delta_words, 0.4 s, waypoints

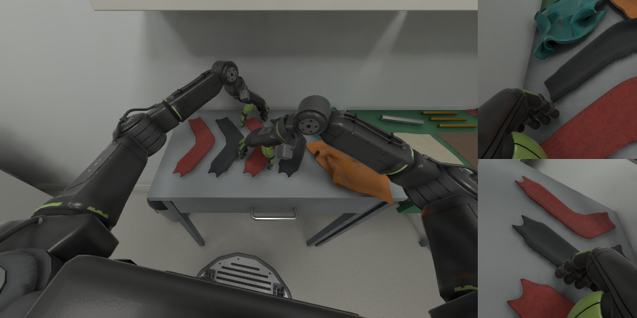R 54 393 323, 0 100 1, -88 -1 48, 81, tips 15 -1 125, 21 95 125, 4 95 126, -12 96 122, -28 96 106. L 60 396 532, 1 100 0, -91 0 -41, 84, tips 15 3 125, 21 -96 125, 4 -96 126, -12 -97 121, -28 -97 106. Base. Head 10 50. Camera 1192, 0 77 64, 100 0 0

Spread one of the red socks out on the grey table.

R right 1 down 12 open 1t500499500i500500500m500500500r500500500l500501500 L down 10 tipaway 0 open 1t500501500i500500500m500499500r500499500l500500500 B500500500
